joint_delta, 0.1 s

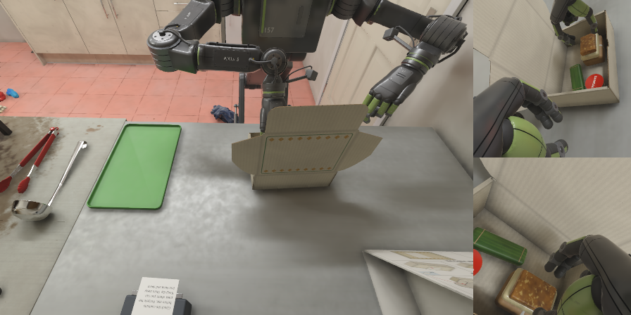R joints 81 28 -87 109 48 -83 78, 486 -39 91, -5 -1 -100, 100 8 -5, 46, tips 15 16 124, 24 77 125, 6 78 125, -10 41 65, -22 40 59. L joints 64 63 -51 113 91 -70 -11, 454 216 174, 3 -1 -100, -57 82 -3, 21, tips 15 -29 124, 24 -65 125, 6 -65 125, -10 -40 66, -22 -39 59. Torso joints 379. Base. Camera 952 -154 588, -63 0 -77, -1 100 1

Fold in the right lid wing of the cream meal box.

R518626529554557601367501t500500500i500500500m500500500r500499501l500500499 L500499499502498500503500t500500500i501500500m500500500r500500500l500500500 B500500500
